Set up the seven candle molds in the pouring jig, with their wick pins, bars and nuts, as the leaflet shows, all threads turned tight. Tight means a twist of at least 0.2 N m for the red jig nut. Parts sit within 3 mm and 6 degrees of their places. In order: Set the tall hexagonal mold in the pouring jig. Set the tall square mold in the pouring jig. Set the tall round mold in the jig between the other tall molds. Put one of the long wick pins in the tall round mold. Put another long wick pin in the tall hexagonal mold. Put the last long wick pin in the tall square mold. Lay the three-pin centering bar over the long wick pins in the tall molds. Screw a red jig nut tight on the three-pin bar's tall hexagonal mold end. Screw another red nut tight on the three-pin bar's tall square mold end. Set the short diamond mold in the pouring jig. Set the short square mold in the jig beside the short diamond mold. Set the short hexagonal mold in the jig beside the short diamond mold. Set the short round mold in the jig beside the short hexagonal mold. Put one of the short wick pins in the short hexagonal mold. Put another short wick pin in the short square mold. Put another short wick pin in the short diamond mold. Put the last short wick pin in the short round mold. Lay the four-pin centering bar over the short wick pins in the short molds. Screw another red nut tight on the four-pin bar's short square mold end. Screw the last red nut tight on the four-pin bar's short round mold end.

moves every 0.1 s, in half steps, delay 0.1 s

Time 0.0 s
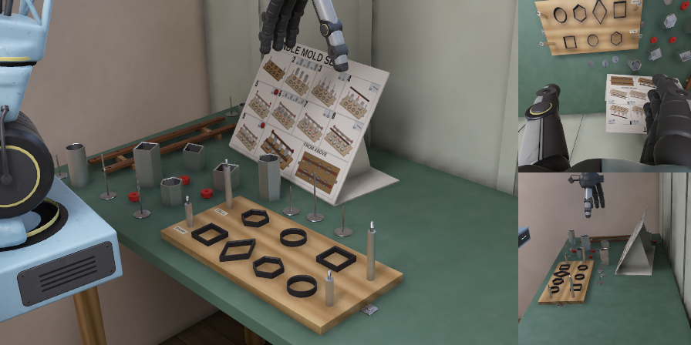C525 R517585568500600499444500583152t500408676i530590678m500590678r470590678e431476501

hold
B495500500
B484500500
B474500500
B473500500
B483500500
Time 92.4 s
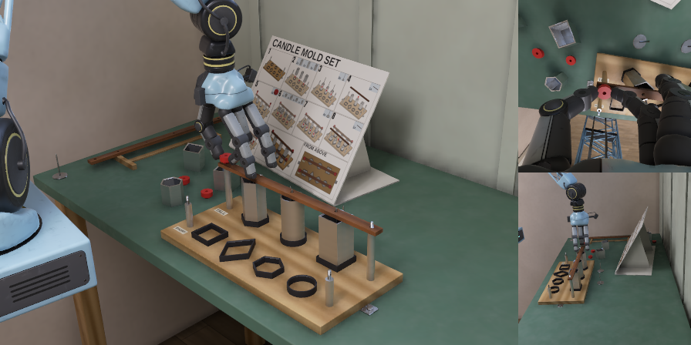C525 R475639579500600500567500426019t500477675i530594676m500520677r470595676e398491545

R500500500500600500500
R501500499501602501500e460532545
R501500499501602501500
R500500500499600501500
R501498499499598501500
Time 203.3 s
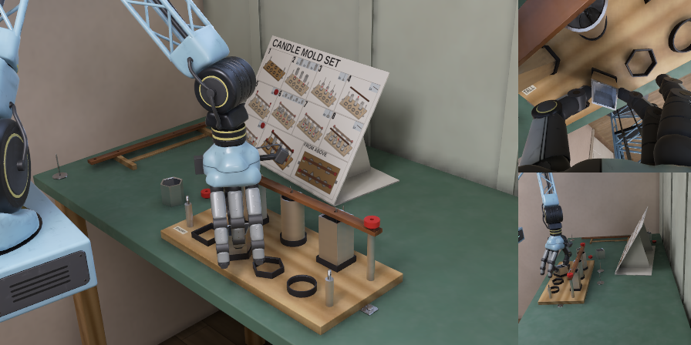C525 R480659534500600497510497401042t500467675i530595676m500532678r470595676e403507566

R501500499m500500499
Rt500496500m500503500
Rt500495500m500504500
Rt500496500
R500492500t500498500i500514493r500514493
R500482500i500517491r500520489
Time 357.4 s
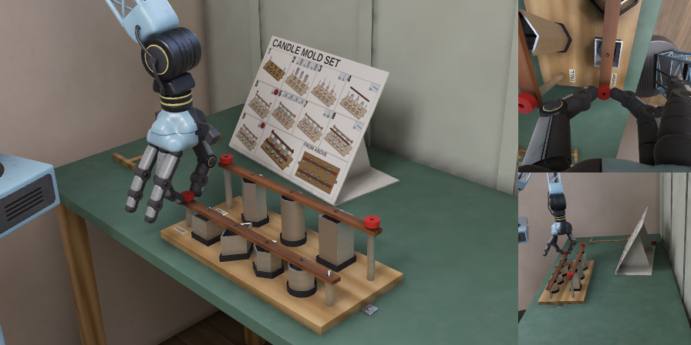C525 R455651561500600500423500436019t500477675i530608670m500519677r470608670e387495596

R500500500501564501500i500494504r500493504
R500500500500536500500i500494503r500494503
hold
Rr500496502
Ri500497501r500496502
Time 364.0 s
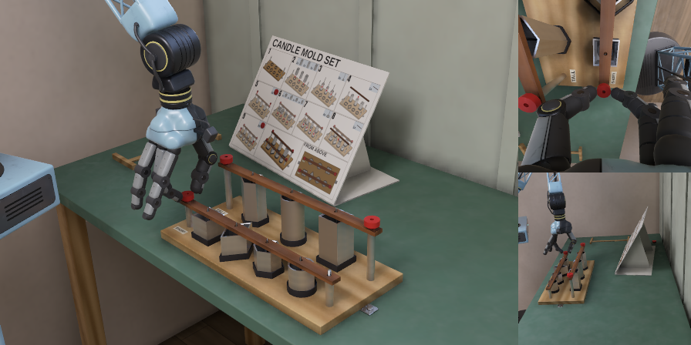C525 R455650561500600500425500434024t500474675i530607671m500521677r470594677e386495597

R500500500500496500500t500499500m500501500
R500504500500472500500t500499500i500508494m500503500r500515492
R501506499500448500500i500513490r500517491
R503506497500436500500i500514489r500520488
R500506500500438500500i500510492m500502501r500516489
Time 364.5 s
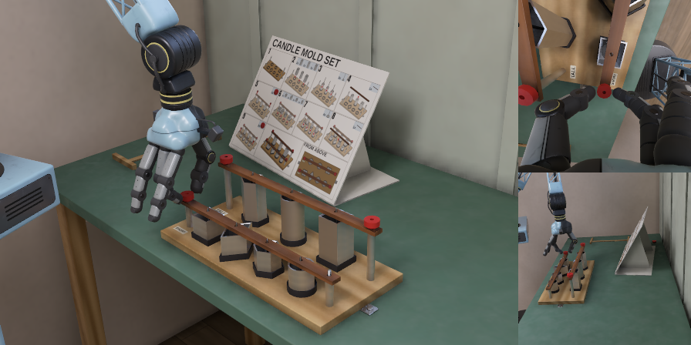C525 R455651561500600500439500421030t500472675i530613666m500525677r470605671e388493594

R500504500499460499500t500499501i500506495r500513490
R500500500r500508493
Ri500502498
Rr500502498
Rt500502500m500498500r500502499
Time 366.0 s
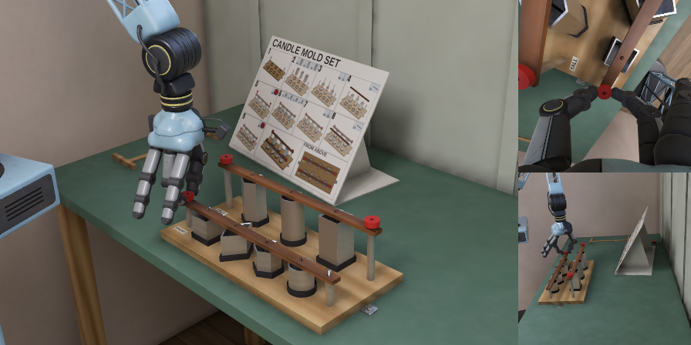C525 R455651562500600500455500411019t500477676i530618662m500520678r470619662e389491590

R500498500500562500500i500492506m500470486r500492506
R500498500500560500500i500492505r500492505
R500500500500540500500t500520492i500492505r500492505
Ri500492505r500492505
Ri500492504r500492505
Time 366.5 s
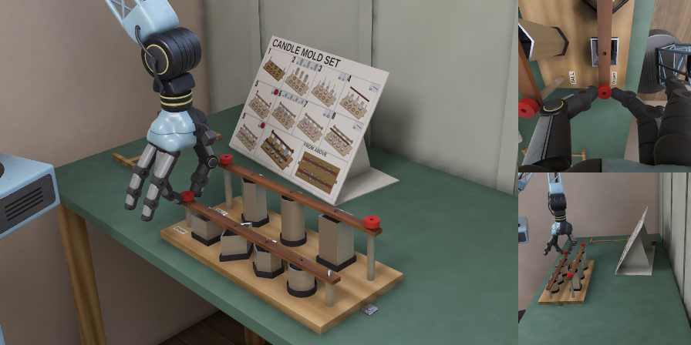C525 R455651562500600500421500438019t500477675i530606671m500520677r470606670e387496598

Ri500494503r500492504
R499500499500506500500
R499500499500524500500i500496502
R500500500500540500500i500496502r500497501
R500500500501532501500
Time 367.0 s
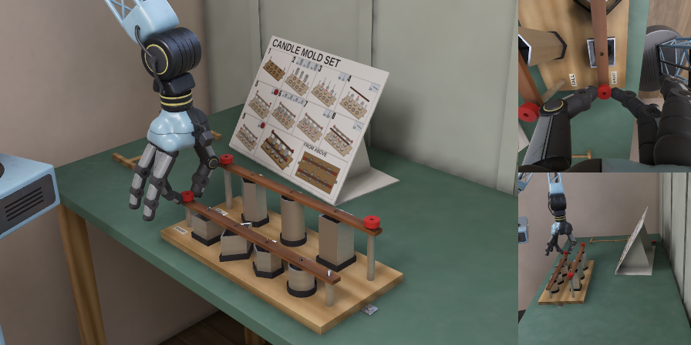C525 R455651562500600500416500446019t500477675i530598675m500520677r470597675e386497600

R499500499501516499500
R501500496
R501500496500502500500
R501500496
hold
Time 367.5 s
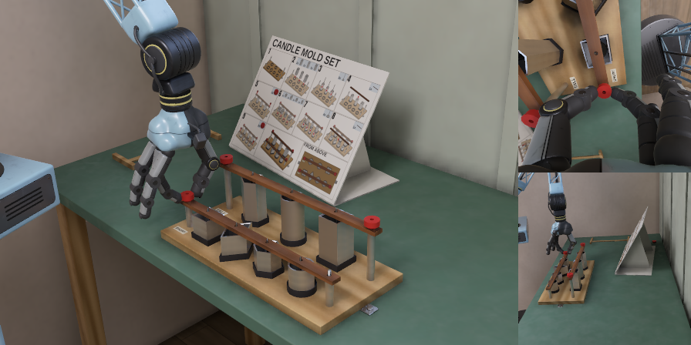C525 R455651562500600500411500455019t500477675i530596676m500520678r470595676e386498602

Rt500516494i500499500m500476490
R501498496t500505498m500492497
R501494496t500499500i500501500m500500501
R501492496i500501500m500501500
R500492497
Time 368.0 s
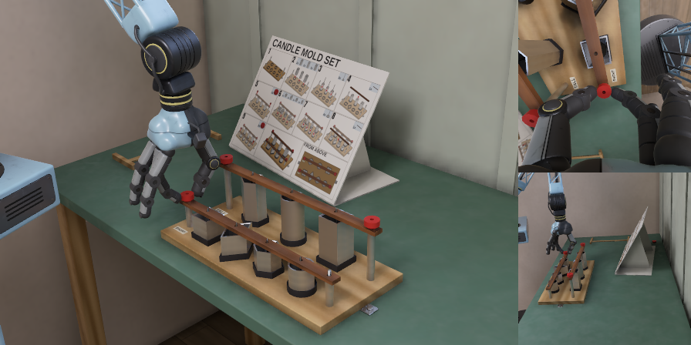C525 R455651562500600500411500455023t500475676i530596676m500521679r470595676e386498601

R500494500t500500499m500500499
Rt500498499m500502499
Rt500496500i500509495m500506500r500510495
Rt500496500i500517490r500519489
Ri500517490m500503500r500520488
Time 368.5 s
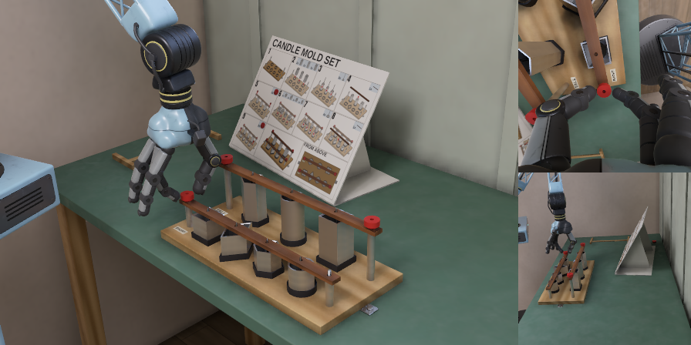C525 R455650562500600500410500456030t500472675i530600674m500525678r470600674e385497601

Rt500499500i500516489m500501500r500518488
R500486503500496500500i500513490r500511492
R501466511500488500500i500510492r500507494e467486492
R503452530501474499500r500504496e454478482
R507450549500456500500
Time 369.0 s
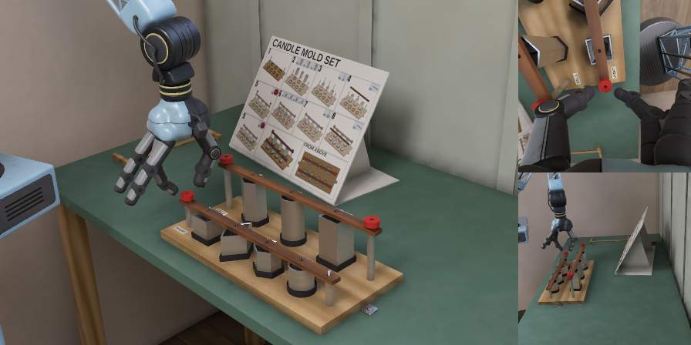C525 R455645563500600501413500450033t500470676i530623658m500527678r470622659e382496600

R510456560500442500500
R512462565500438500500
R510468566500436500500r500501500
R509472568500436500500
R508474569501436499500
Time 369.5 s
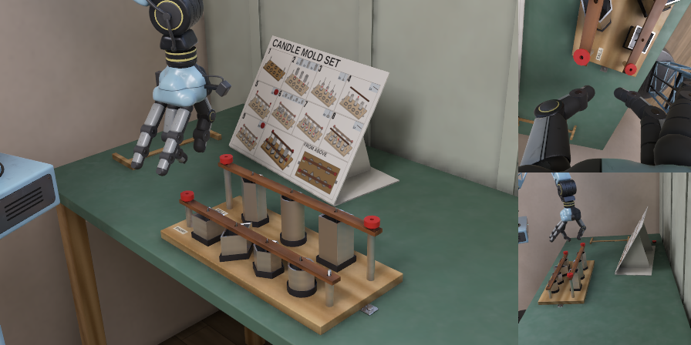C525 R458635579500600500451500413033t500470676i530624657m500527678r470625656e372490593

R509474568501436499500
R510474569503436500500
R512474567501436501500
R510474566500436500500i500500499
R509474568501436499500
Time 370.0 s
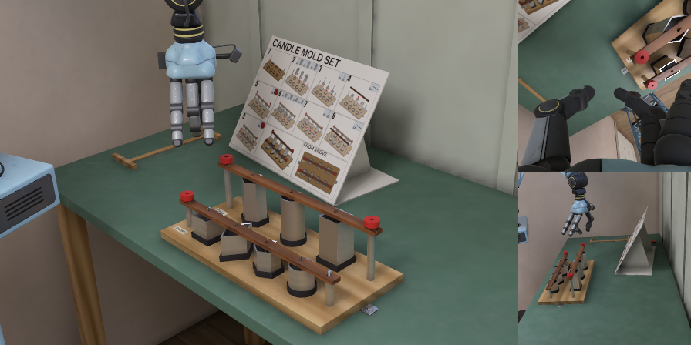C525 R460628597499600500508500400033t500470676i530624657m500527678r470625657e371486587

R509474568503436500500i500501499
R510474566503436500500
R510474566501436499500
R509474568501436499500
R509474568500436500500e512506508
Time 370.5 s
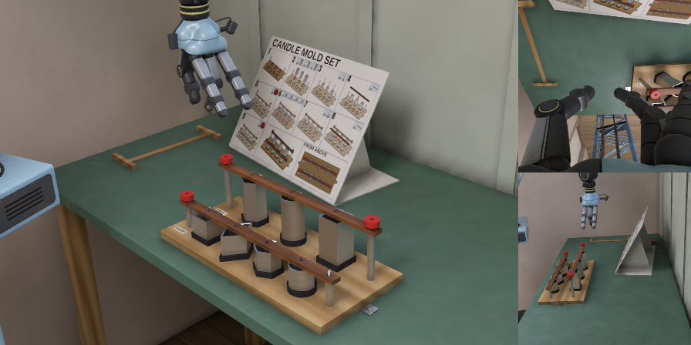C525 R463621615500600501563500422033t500470676i530625656m500527678r470625657e373485584

R509476568501436501500e513508509
R510476569501436501500
R510474566501436499500
R509474568501436499500
R509474568501436501500
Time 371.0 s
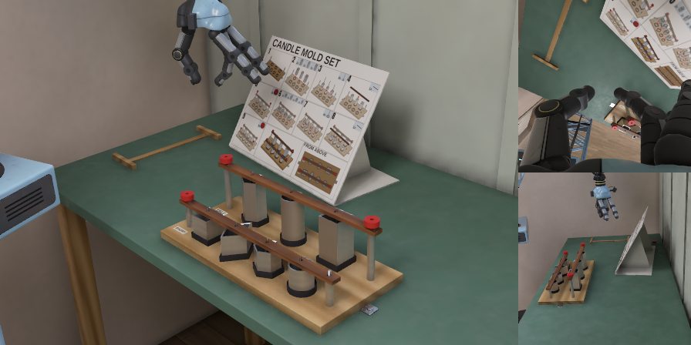C525 R465615633499600500596501471033t500470676i530625657m500527678r470625657e377487587

R509474568501436501500
R512476567500436500500
R509474568501436499500
R509474568501436499500
R510476566501436501500
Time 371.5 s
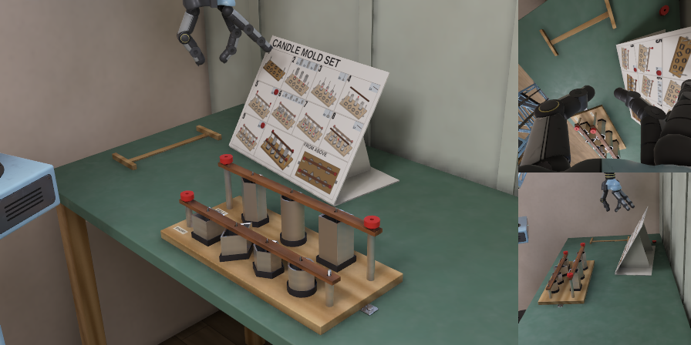C525 R468608651499600499595501530033t500470676i530625657m500527678r470625657e382490590

R510476566500436500500
R510484569500436500500e521522527
R509494568501436499500e523526531
R509512568501436501500e528530531
R512530565501438501500
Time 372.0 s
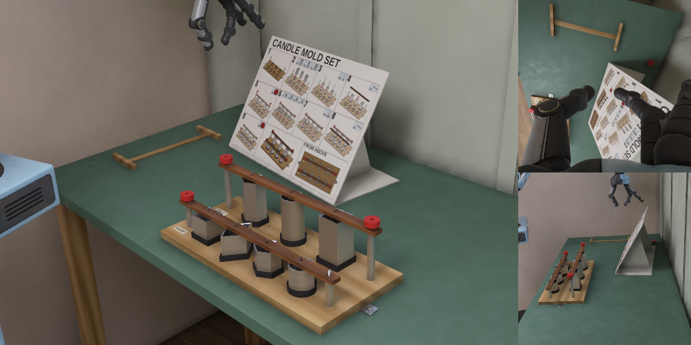C525 R470604669499600499562502579033t500470676i530625657m500527678r470625657e388495596

R510546563501440499500
R507556563501440499500
R507558563501440499500
R512560562501442499500
R509560562501442499500
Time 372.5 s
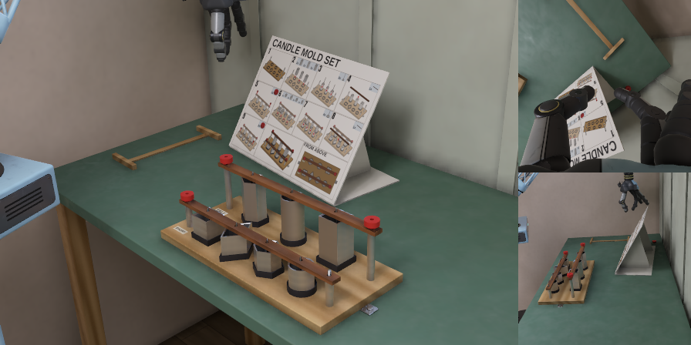C525 R473617686500600498510502599033t500470676i530625657m500527678r470625657e398506607

R507560561501442499500
R507562561503442500500
R511566559503444500500
R508574556501446499500
R507584552501450499500e526568540
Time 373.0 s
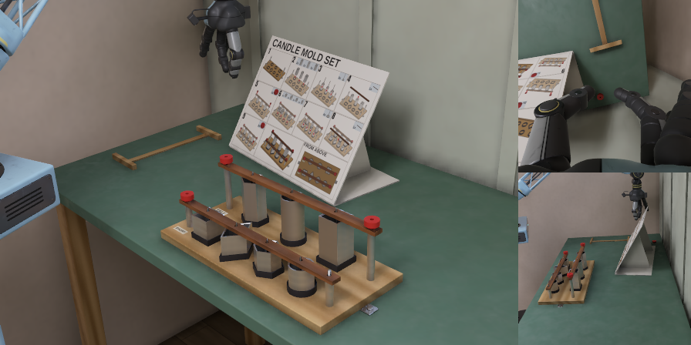C525 R476633702500600498459502591033t500470676i530625657m500527678r470625657e408521616

R518584546501460499500
R539574541501472499500
R559556530501484499500
R570540521503494500500
R568528511
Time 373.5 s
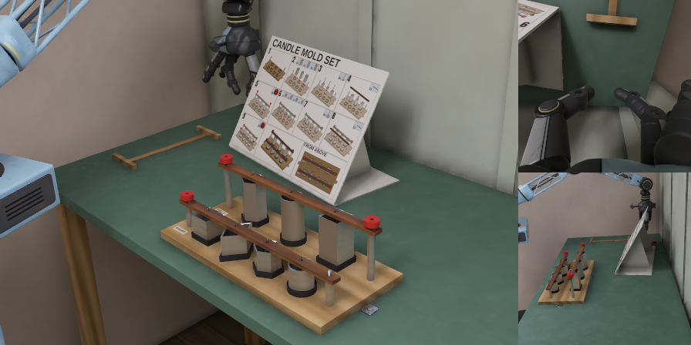C525 R485652712501600498435503576033t500470676i530625657m500527678r470625657e418542625

R562522497
R553520486501500499500
R547518478
R538520475
R534522474
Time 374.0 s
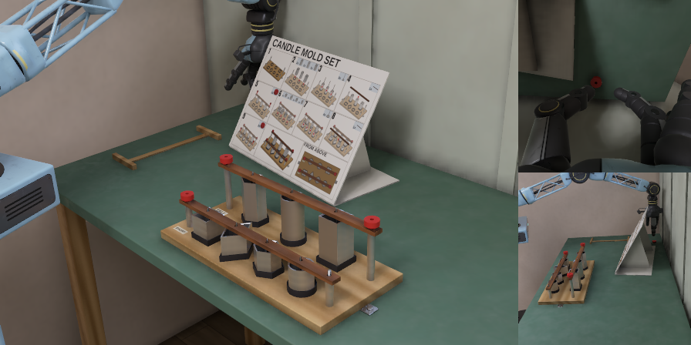C525 R499658710501600499435502576033t500470676i530625657m500527678r470625657e428555625

R523516480
hold
hold
hold
hold
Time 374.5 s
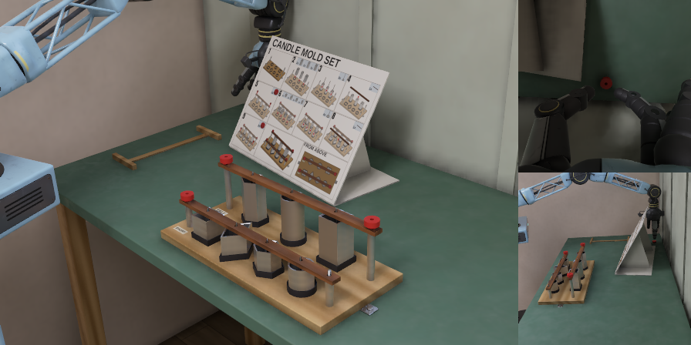C525 R503661707501600499435502576033t500470676i530625657m500527678r470625657e431556624

R500512500
R499524501
R496536502
R496540502
R497538500
R500530500
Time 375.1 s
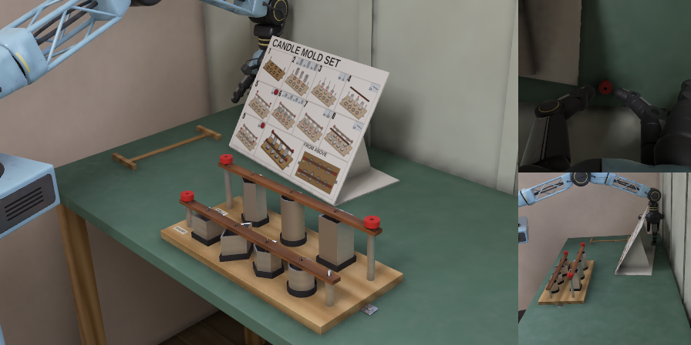C525 R503667707501600499435502576033t500470676i530625657m500527678r470625657e431559625

R500514500
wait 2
R501500499m500501501
R500498500
R500498500m500501501
hold
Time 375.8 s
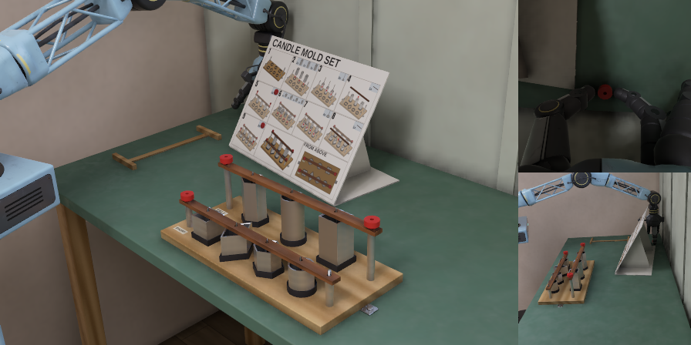C525 R503670707501600499435502576033t500470676i530625657m500527678r470625657e431561625

hold
Rt500503500m500497500
Rt500504500m500495500
Rm500494500
Rt500504501m500494500
Rt500504501m500495500
Rt500499500m500499499
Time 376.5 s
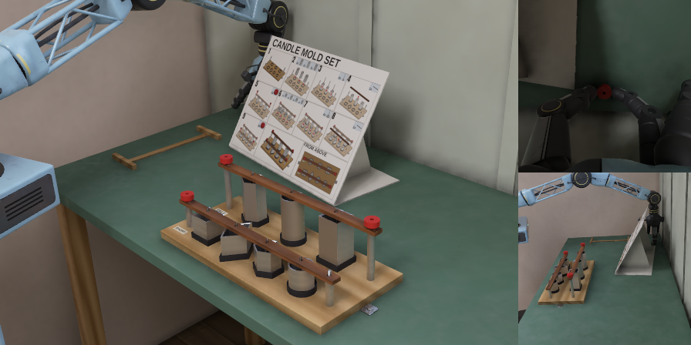C525 R503670707502600499435502576025t500474676i530625657m500522678r470625657e431561625

Rt500503498i500498502m500494497r500499501
Rt500507497i500493506m500488495r500495504
Rt500510497i500493506m500485495r500492506
Rt500509497i500492506r500493506
Ri500492506r500492506
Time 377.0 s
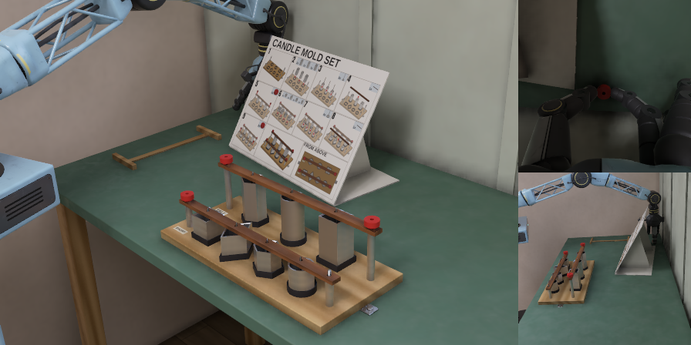C525 R503670707502600499435502576021t500475675i530620661m500519677r470620661e431561625

Rt500509497i500492506r500492506
Ri500492505r500492506
Ri500492505r500492505
Ri500492505r500492505
R500490500t500513495i500492505m500480492r500495503
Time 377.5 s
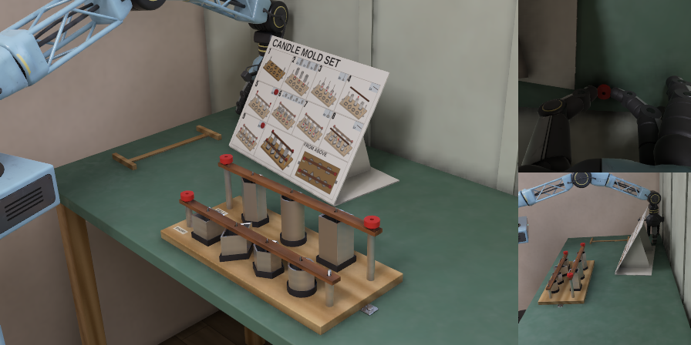C525 R503670707502600499435502576021t500476675i530608670m500519678r470609669e431561625

R500476500t500515495i500493504m500477491r500495503
R493464502
R482460508t500515495
R470464516i500498501m500477490r500498501
R456468522
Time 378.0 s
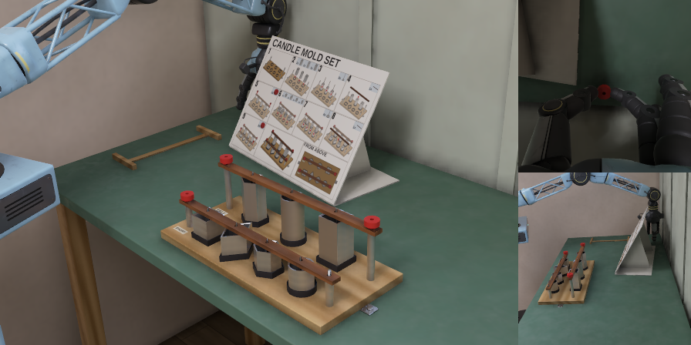C525 R501664708502600499435502576020t500476675i530599675m500519678r470601674e430557625

R443466518
R428460505e449436502
R417450490500502500500
R410438475
R423428454499508501500
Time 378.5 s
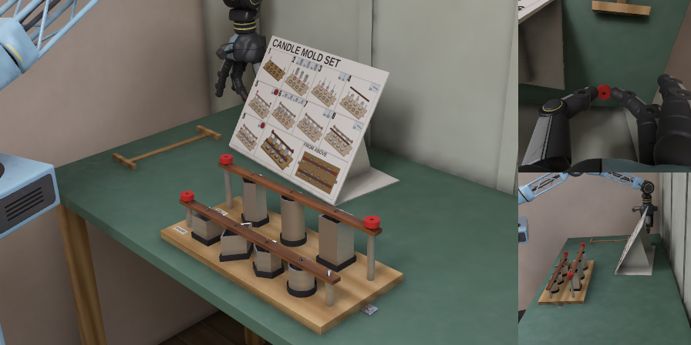C525 R485654710502600499435502576019t500477675i530598675m500519678r470600674e419542625

R450420430499518501500
R471428409499526501500
R475448396499528501500
R473470389497530503500
R475482385497532503500e463430445
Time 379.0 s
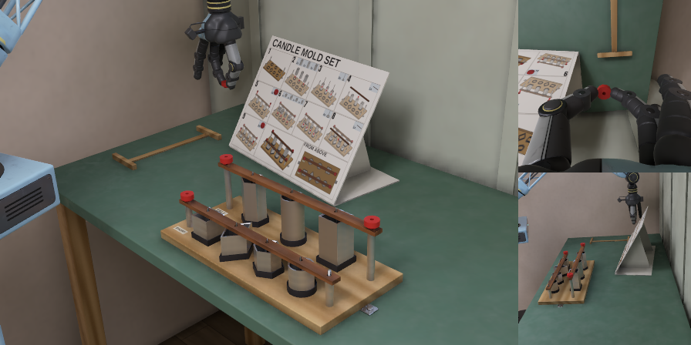C525 R472637692502600500448502586019t500477675i530598675m500519678r470600674e406514611

R479488384499534501500
R477492382499534501500
R479494384499532501500
R482494383499532501500
R484492383496534502500
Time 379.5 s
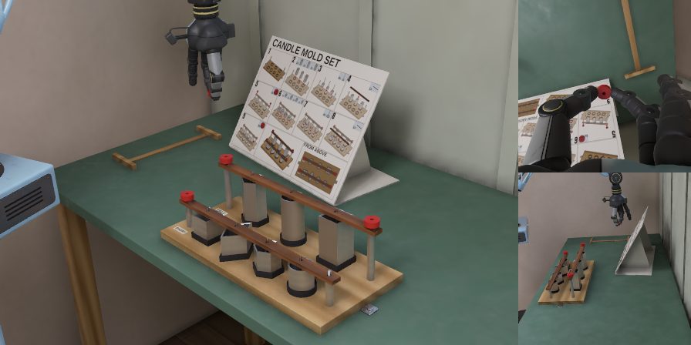C525 R465634661501600499476501597019t500477675i530598675m500519678r470600674e397497595

R487492383496534502500
R490494383499534501500
R493494383499534501500
R496492383499534501500e479470449
R501492382497534500500
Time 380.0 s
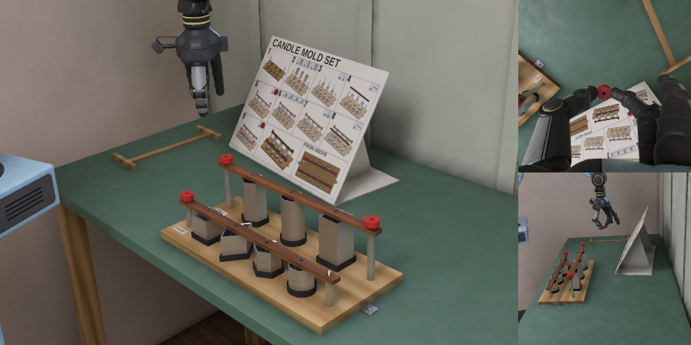C525 R461632631500600499506501600019t500477675i530598675m500519678r470600674e392486579

R506492384497534500500
R511492383499534501500
R516494385499534501500
R517494386497536500500
R521494387497534500500
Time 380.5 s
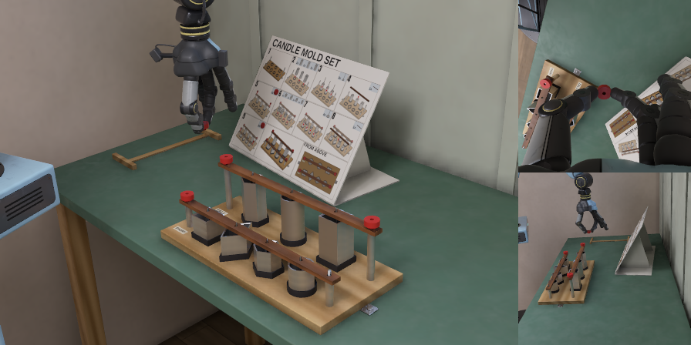C525 R463630600499600499537501593019t500477675i530598675m500519678r470600674e389480565

R527494387499534501500
R534494388499534501500
R537498388497536500500
R540500390497534500500
R544502392499534499500
